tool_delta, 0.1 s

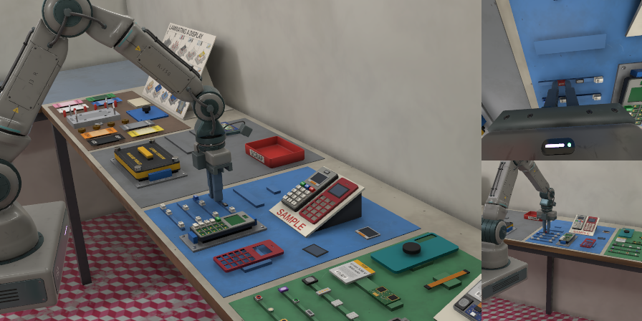R -101 608 1356, 0 100 0, 45 0 -89, 13. Base. Camera 631, -3 36 93, 100 7 0

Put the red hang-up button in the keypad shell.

R498506485500500500498
